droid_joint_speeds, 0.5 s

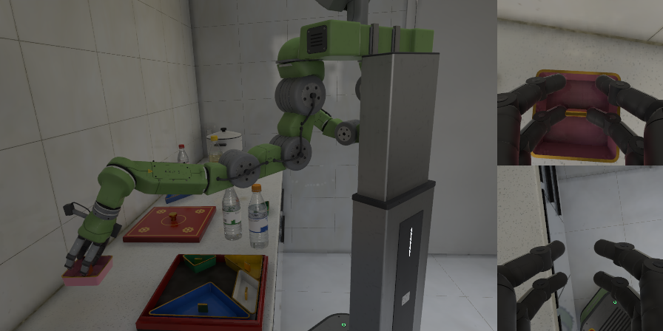R joints -5 -25 96 49 111 132 -91, 530 -246 216, 27 -32 -91, -77 -64 0, 27, tips 18 -22 146, 18 22 146, -18 22 146, -18 -22 146. L joints 81 14 57 32 40 -90 89, 239 814 124, 29 41 -86, 81 -59 -1, 27, tips 18 22 146, 18 -22 147, -18 -21 148, -18 14 144. Torso joints 707. Base. Camera -580 882 538, 78 -57 -26, -60 -80 -6

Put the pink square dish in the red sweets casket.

[0.00, 0.01, -0.01, 0.00, 0.00, 0.00, 0.00, 0.78, 0.000, 0.000, 0.000, 0.000, 0.000, 0.000, 0.000, 0.000, 0.000, 0.000, 0.000, 0.000, 0.17, -1.03, 0.80, 0.63, 0.19, -0.51, 0.37, 0.78, 0.000, 0.000, 0.000, 0.000, 0.000, 0.000, 0.000, 0.000, 0.000, 0.000, 0.000, 0.000, 0.000, 0.000, 0.000, 0.000]
